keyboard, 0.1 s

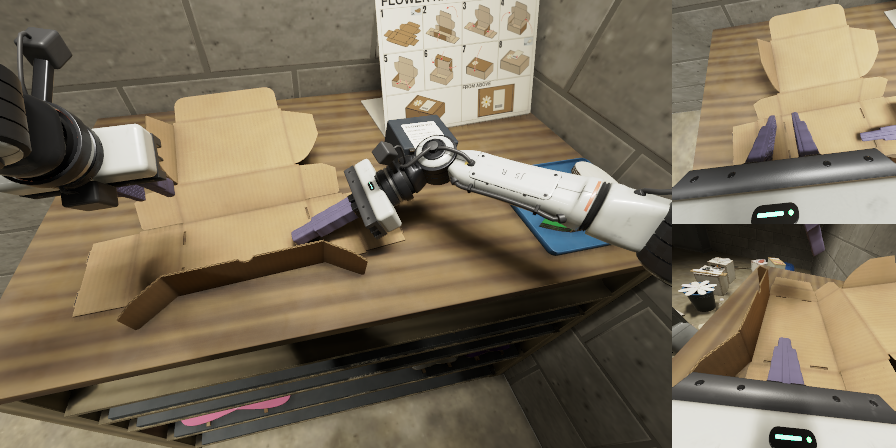R -62 426 331, -85 48 -20, -24 -2 97, 0. L -266 306 323, -13 81 58, 98 -1 22, 29. Base. Head -3 50. Camera 1265, 0 76 65, 100 0 0

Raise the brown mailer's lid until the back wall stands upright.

L> a11 r1 w13 i2 q1 l3
